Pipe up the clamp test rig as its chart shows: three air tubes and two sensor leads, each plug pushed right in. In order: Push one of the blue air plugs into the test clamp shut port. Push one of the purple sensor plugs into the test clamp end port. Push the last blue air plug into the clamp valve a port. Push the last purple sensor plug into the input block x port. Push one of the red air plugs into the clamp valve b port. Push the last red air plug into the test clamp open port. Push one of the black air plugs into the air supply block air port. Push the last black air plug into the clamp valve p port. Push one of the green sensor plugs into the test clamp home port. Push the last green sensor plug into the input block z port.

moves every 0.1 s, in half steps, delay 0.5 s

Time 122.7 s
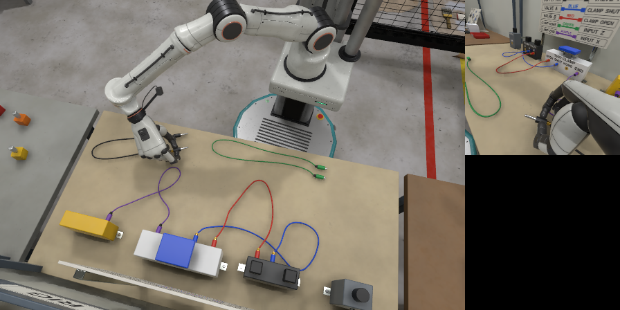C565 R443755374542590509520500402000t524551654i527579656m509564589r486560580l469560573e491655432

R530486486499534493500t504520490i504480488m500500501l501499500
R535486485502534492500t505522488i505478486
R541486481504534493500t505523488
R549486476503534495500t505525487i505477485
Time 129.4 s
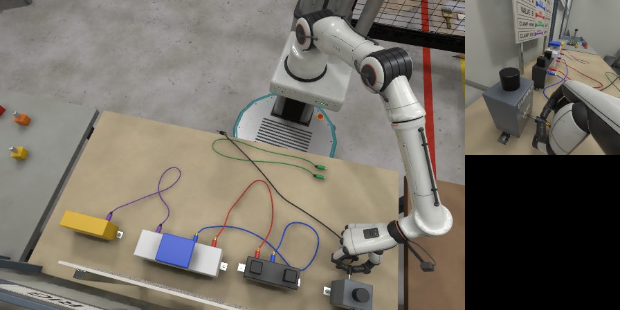C565 R586756269491589455402500520000t526551654i526579657m509564589r486562579l468559572e595655384

R497498496
R497498489
R497496485t503512495i503487492
R495496484500498500500t503510496i502489494
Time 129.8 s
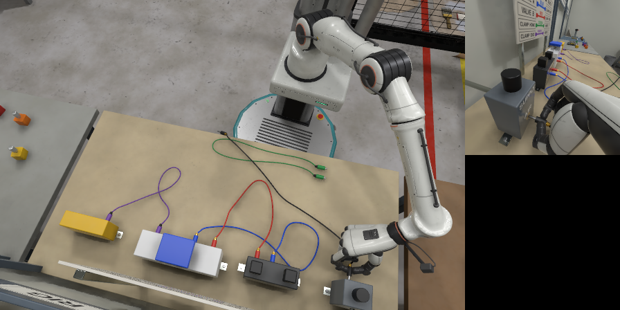C565 R586755268491589455402500520000t526551654i526579657m509564589r486562579l468559572e594655384

R497498489t501503499i501496498
R501498503t500499500i499500500
R503500511500502500500t500499500i500501500
R504504518500504500500t500498500i500502500
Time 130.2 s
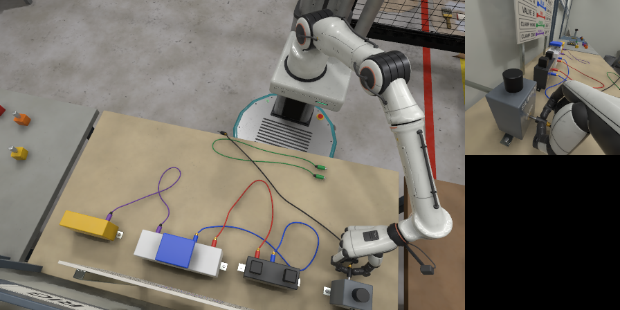C565 R586756267490589455402500521000t525551654i526579657m509564589r486562579l468559572e594657383

R507506522500506500500t500498500i500502500
R505502521500506500500t500494500i499507499m500499502r500499502l500499502
R502500514i499508499m500499508r501495505l502496504
Rt499497500i499506499m500499508r500497508l501499506
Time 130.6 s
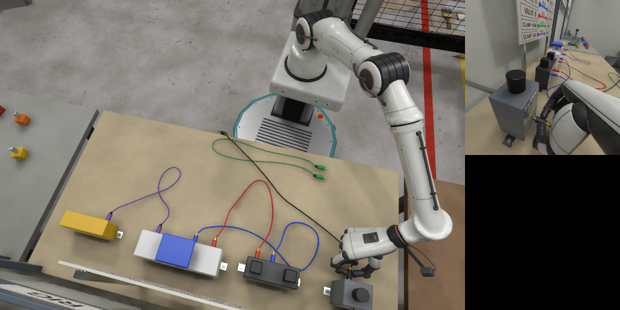C565 R585755266491589455402500520002t525549655i526580657m509564589r486562579l468559572e594658383

Rt499501500i500501500m500500509r500499505l502497505
Rt499506500i500497500m499499510r500499510l501499509
Rt500507500i501495500
Rt500505500i501495500r500499506
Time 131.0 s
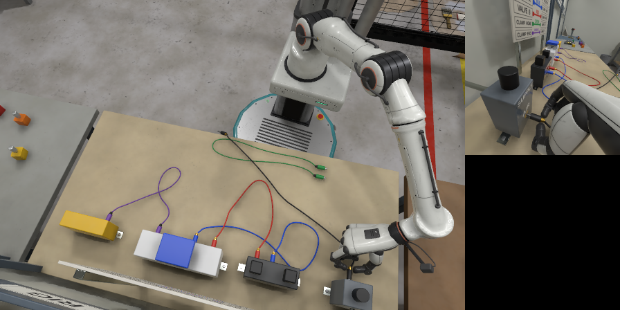C565 R586757270489589455403500524008t525545654i525586657m509564590r486561580l468559573e595657383

Ri501495500m500500501
Rt500501500i500495500
Rt500502500i500495500
Rt500503500i500495500
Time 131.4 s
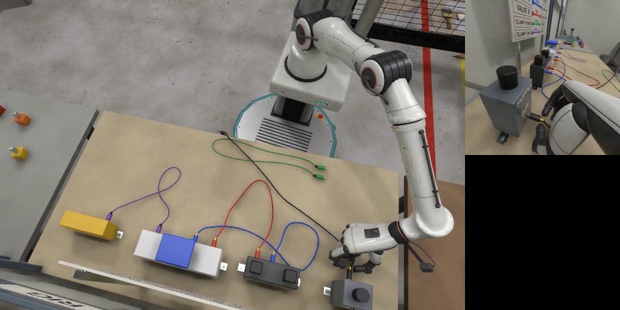C565 R586757270489589455403500524007t524547655i525588657m509562603r486557591l470555582e595657383

Rt500504500i501495500
Rt500504500i500500499
Rt500504500
Rt501504498i501494497
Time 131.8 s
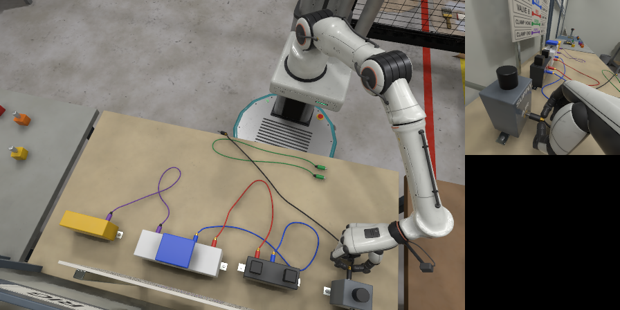C565 R586757270489589455403500524000t524550655i526582657m509562605r486557594l470555584e595657383

Rt502512493i503484493m500500496r500501496l500501497
Rt503520488i504477487r500500496l501500496
Rt502517490i503481489m500500495r500500496l501501496
R500496500t502519489i503480488m500500495r500500496l501501496
R497496492t503522488i503478486r500500496
R496496482t503523487i503477485m500500496r500501496l501501497
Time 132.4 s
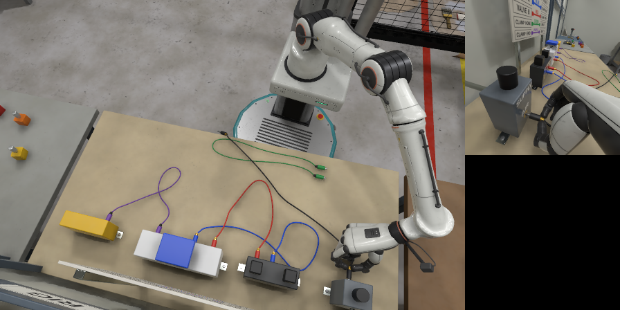C565 R587757270489589455403500524000t524553655i526581657m509562605r486557594l470555584e595657383

R494494477i504477486m500500496r500501496l500501497
R492494471t504522488m500500496r500501496l500501497
R492496471m500500496r499501496l500501497
R492494471m500501496r499501497l500501497
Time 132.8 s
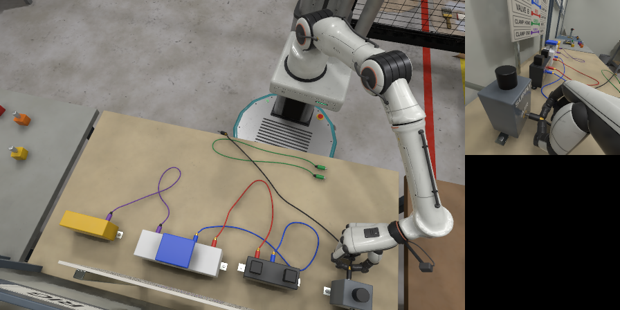C565 R586757271488589456403500524000t525554654i528578656m509562599r486557589l470557580e595657383

hold
Rm500502498r500502498
R494494477
hold
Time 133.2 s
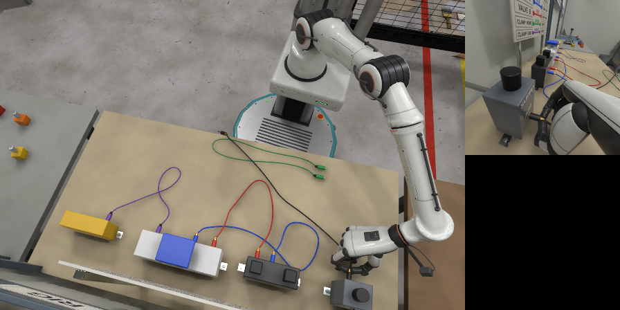C565 R586757268488589456403500525000t524555653i527578656m509562594r486558584l470558576e595660382

R495492479i505477487r499501499
R496492491t503514493i503485491m500500503r500500502l501499502
R499494502t502499499i500501498m500499505r500499505l501499505
R500494504t501489501i498512500m500498513r500499509l501497510
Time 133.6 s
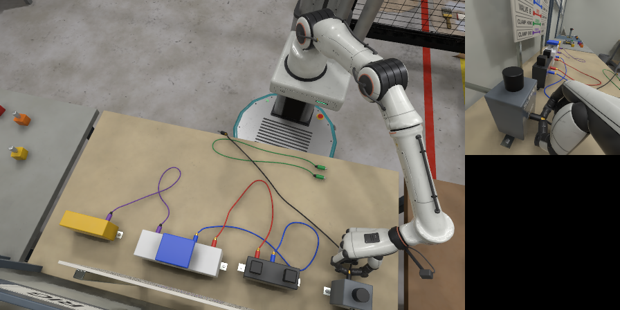C565 R585757267488589455403500526000t523555653i526578655m509564590r486560580l469559573e595662381

Rt501487502i498513501m500499508r500498506
Rt500487502i498512502r500499503
Rt500495501i500504501m500500503r500500503l500500503
Ri500500501m500500503r500500503l500500502
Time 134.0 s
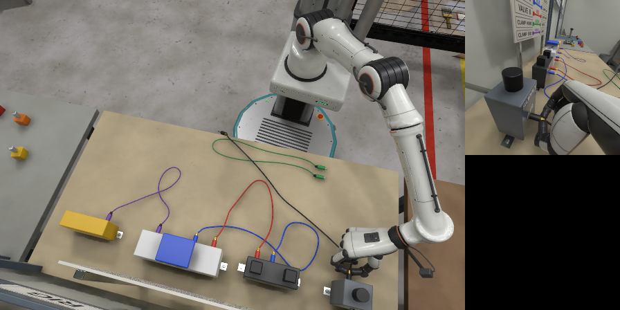C565 R585757267488588455403500525000t523554653i526578656m509564591r486560581l469558574e595661381

R500496504t500502500i500498500m500500503r500500503
R503486520500504500500m500500503r500499502
R508474536500508500500r500499502
R510468546500510500500r500499502
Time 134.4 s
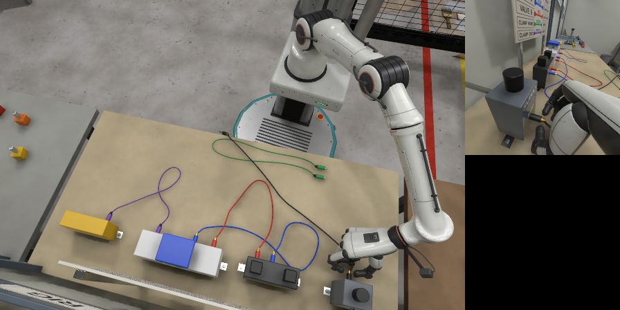C565 R585757267489589455403500524016t524541655i524592657m509563600r486558589l470556583e595660382

R507472551501512498500
R492478559503518499500
R473484565504526500500
R459492566505532498500
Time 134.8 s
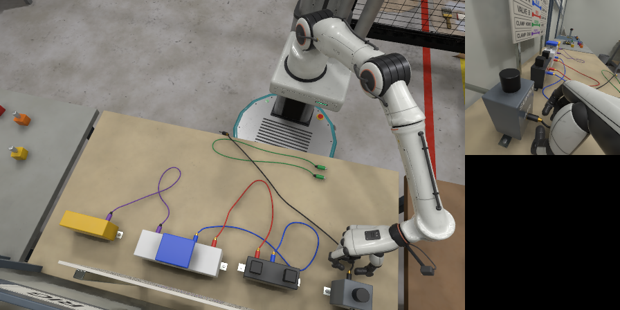C565 R586755270488589455403500526014t524542655i524591657m509562604r486558592l469556584e595658383

R450496566505536498500
R445498566505538498500
R443500565506540497500
R442500567505540496500
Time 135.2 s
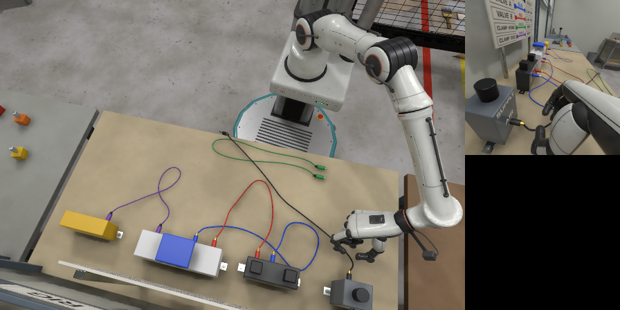C565 R586749282483589458407500537013t524542655i524591657m509562605r486557594l469556584e596649387

R442500567504540497500
R442498567505540498500
R441498566506540497500
R443500565505538496500
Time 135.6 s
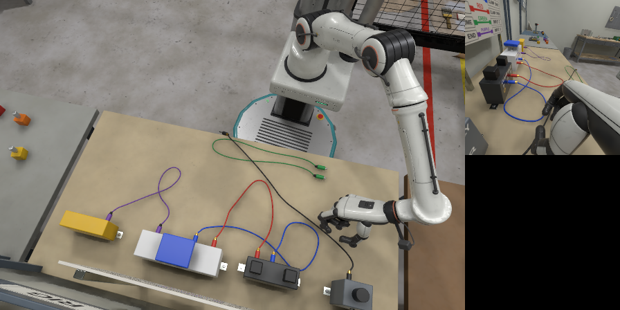C565 R575749296475590466420500560013t524542655i524591657m509562605r486557594l469556584e592644389

R443500565504538497500
R441498566504540497500
R441498566503540495500
R440498568503540495500
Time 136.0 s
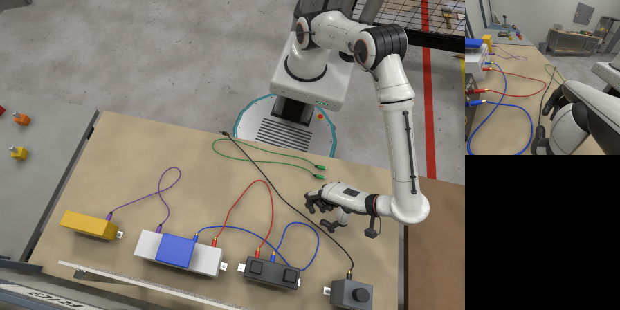C565 R562749311468592476441501581013t524542655i524591657m509562605r486557594l469556584e586641390

R442498564503538495500
R442498564503538495500
R442498564502538496500
R441498566502538496500
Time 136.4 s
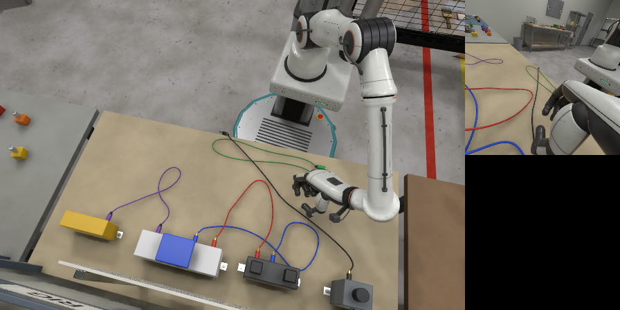C565 R550749325466593487466501594013t524542655i524591657m509562605r486557594l469556584e578636391

R441498566502538496500
R441498566500538496500
R441498566500538496500
R441498566500536496500
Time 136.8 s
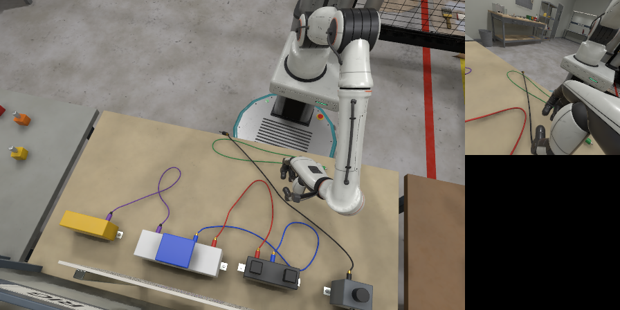C565 R537749340467594498495501600013t524542655i524591657m509562605r486557594l469556584e568632394

R441500566500538496500
R445508562500536496500
R448516556499532497500
R458526541499526497500
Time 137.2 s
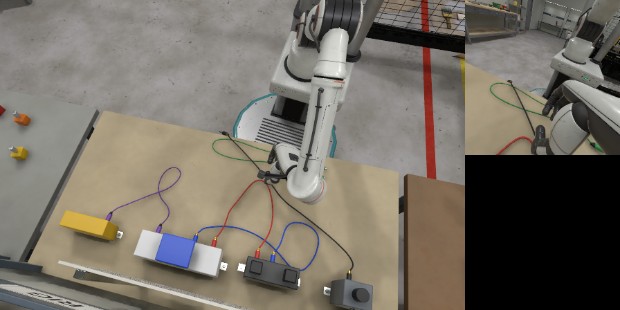C565 R525749355470595506524501597013t524542655i524591657m509562605r486557594l469556584e558628399

R474530525501516498500
R488520510500508500500
hold
hold
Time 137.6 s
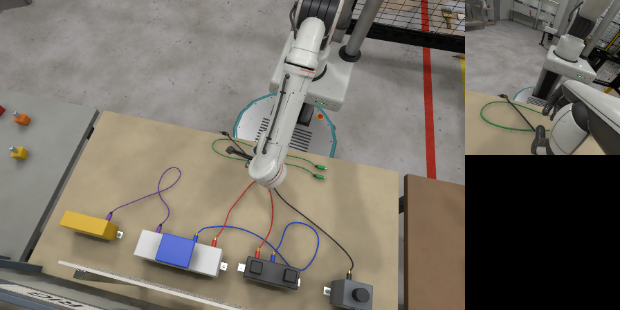C565 R513750369476596513550500587013t524542655i524591657m509562605r486557594l469556584e547625404

hold
R501498503
hold
R496506507500498500500t500501500
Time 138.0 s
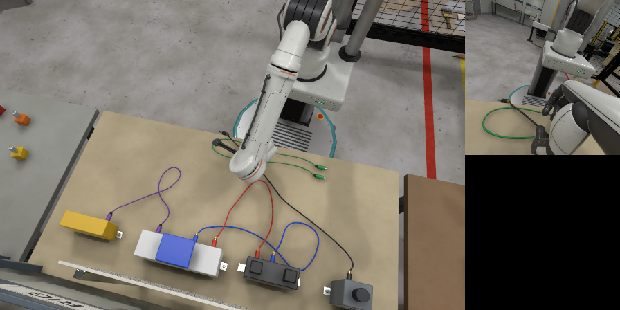C565 R508756374479597516559500580013t524542655i524591657m509562605r486557594l469556584e540628405

R488520514t500502499i500497499m500500499r500500499l501500499
R485532519t500502500i500497500m500500501r499500500l501500500
R487532516t500501500i500499500m500500501
R492528511t500503499i500497499m500500498r500500498l500500499
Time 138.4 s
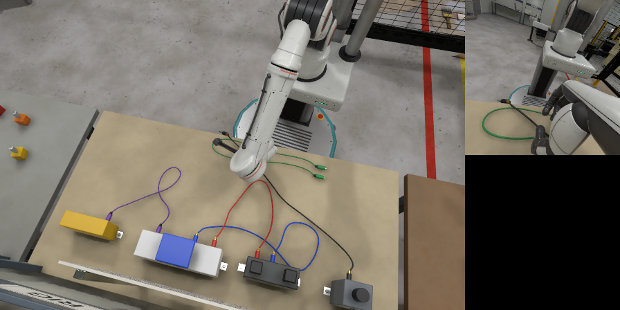C565 R508755374479597515559500581013t524542655i524591657m509562605r486557594l469556584e540627405

R496524507t500499500i500499500m499500500r501500500l500500501
R498516504t500501500i501497499m500500499r500500499l500500499
Ri500499501m500500502r500500501l500500501
R499502502i500499500m500500501
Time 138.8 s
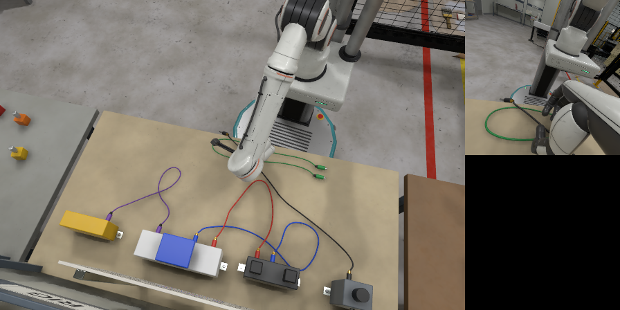C565 R506760377479597516559500581010t525544654i525589657m509562605r486557593l470556584e539629404

Rt500503499i500497499m500500497r500501498l501500498
R499504502500498500500t501506498i501494498m500499495r500500496l501501496
Rr500500496
R501500503t500504499i501496499m500500495r500500496l501501496
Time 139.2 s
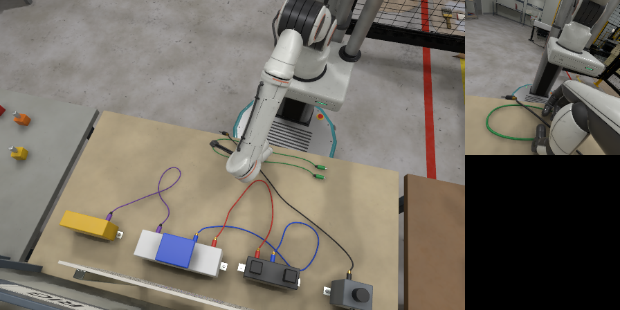C565 R505765378479597516559500581008t525545654i525587656m509562604r486557593l470556584e537631403

Rt499503500i500497499m500500495r500500496l501501497
Rt499503500r500501496l501501497
Rt500501501i500499501m500500496r500501496l500501497
Rt500502501i500499501m500500496r500501496l500501497
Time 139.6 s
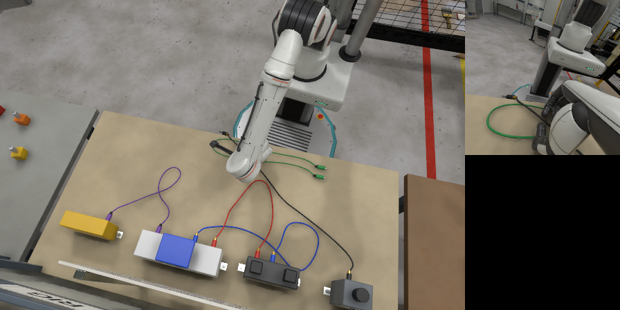C565 R505765377479597515558500581002t525549652i526583654m509561601r486557590l470556581e537631403

Rt500500501i500500501m500501496r499501496l500501497
Rt500502500i500498500m500502498l500501497
Rt500505499i501495499m500502498r499502498
Rt500506498i501494498m500502498
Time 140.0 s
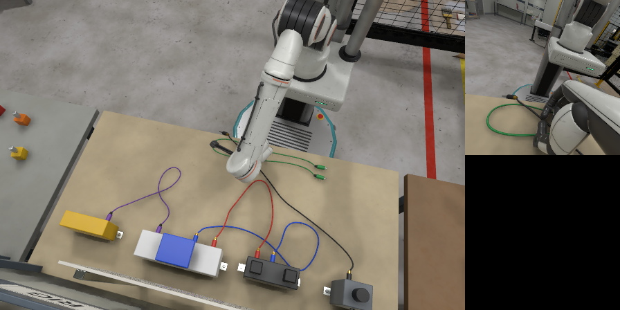C565 R505765378479597515558500581000t525553652i526579653m509561596r486558586l470558577e537631402

Rt500507497i501493497r500502499
Rt501508497i501493497r500502499
Rl500500499
hold
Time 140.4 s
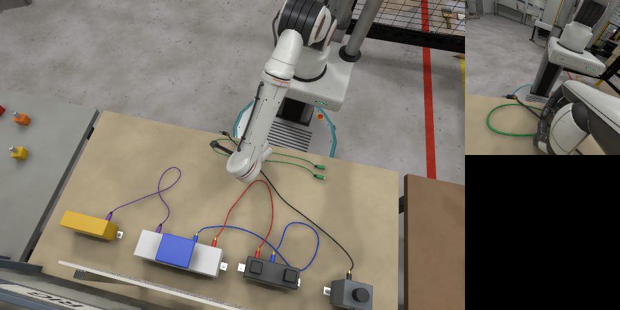C565 R505765378479597515558500582000t525553653i526579655m509562591r486558581l469559574e537631403

Ri501493497
R501498503t501507497r500500499
R502484501
R502468501t501506498i501494498m500500499
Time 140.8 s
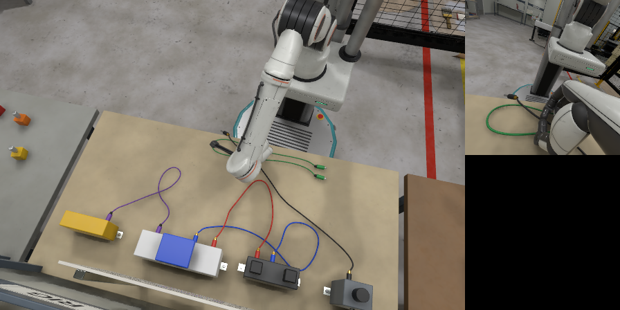C565 R505765378479597515558500581000t525556652i527576654m509564589r486561580l469559573e537631402

R500458500t500503499i500497499
R501456498
R502450496t501505498i501496498
R502442496501498503500t501506498i501495498
R503438495t501507497i501494497
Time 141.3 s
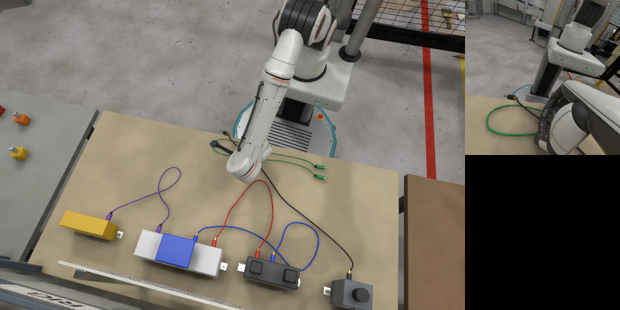C565 R505764378479597515558500582000t525556653i527575655m509564589r486561579l469559572e538630403

R503436495504498502500t501508497i501493497
R502434492504496502500t501509496i502492496
R502434492503496504500
R498434487503496504500t501509496i501491496
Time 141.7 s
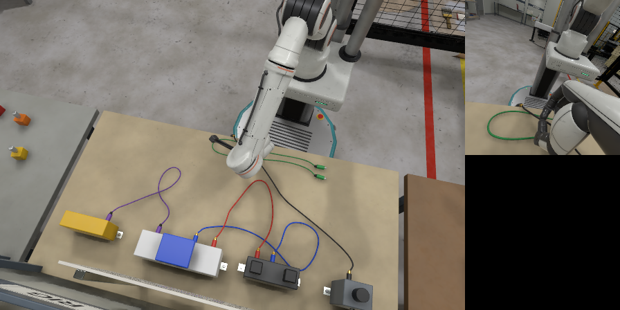C565 R505754377479597515558500582000t525556653i527576655m509564589r486561579l469559572e540626407

R490440481504496505500
R477454470504496505500
R466470462504494505500t501510496
R456486459503494506500i502491495
